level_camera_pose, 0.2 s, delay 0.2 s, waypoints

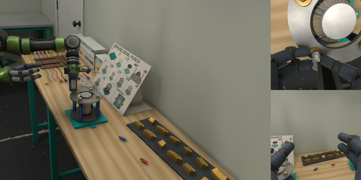R -332 424 975, 96 -17 24, 22 -9 -97, 86, tips 0 -52 146, 12 51 146, -12 51 147. L -254 651 1245, -1 100 0, 21 0 -98, 13, tips 0 16 128, 12 -19 131, -12 -11 129. Base. Camera 783, 4 44 90, 100 -9 0
R417606494596483524522491403086t500500500i500500500m500500500 L437663561499600500521500402013t500500500i500500500m500500500 B500500500

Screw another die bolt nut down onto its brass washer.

Rm500500499 L437663561499600500521500402024t500507501i500498499m500492502 B500501500
